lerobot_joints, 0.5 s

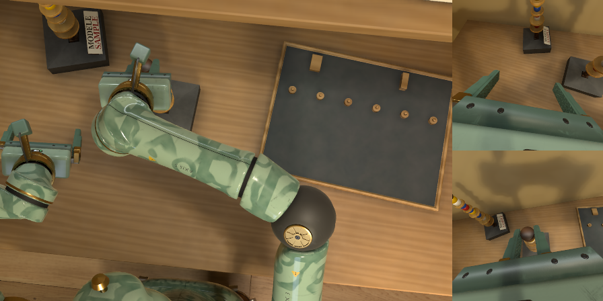R joints 151 2 -103 81 -117 88 50, 627 54 309, 71 5 -70, 7 -100 0, 25. L joints 149 54 -103 138 118 -117 118, 503 250 217, 64 24 -73, 8 -97 -24, 110. Torso joints 146. Base. Camera 323 -120 1154, 19 2 -98, 10 -100 0
{"right_j1.pos": 150.7, "right_j2.pos": 2.4, "right_j3.pos": -102.8, "right_j4.pos": 80.9, "right_j5.pos": -116.6, "right_j6.pos": 88.1, "right_j7.pos": 50.1, "right_grip.pos": 23, "left_j1.pos": 149.2, "left_j2.pos": 54.4, "left_j3.pos": -102.6, "left_j4.pos": 137.9, "left_j5.pos": 117.7, "left_j6.pos": -117.1, "left_j7.pos": 118.0, "left_grip.pos": 100, "t1.pos": 145.9, "forward.pos": 0.0, "left.pos": 0.0, "turn_left.pos": 0.0}

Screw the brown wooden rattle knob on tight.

{"right_j1.pos": 152.0, "right_j2.pos": -1.0, "right_j3.pos": -104.4, "right_j4.pos": 77.4, "right_j5.pos": -116.7, "right_j6.pos": 92.3, "right_j7.pos": 53.0, "right_grip.pos": 33, "left_j1.pos": 149.2, "left_j2.pos": 54.3, "left_j3.pos": -102.5, "left_j4.pos": 137.9, "left_j5.pos": 117.7, "left_j6.pos": -117.1, "left_j7.pos": 118.1, "left_grip.pos": 100, "t1.pos": 146.0, "forward.pos": 0.0, "left.pos": 0.0, "turn_left.pos": 0.0}
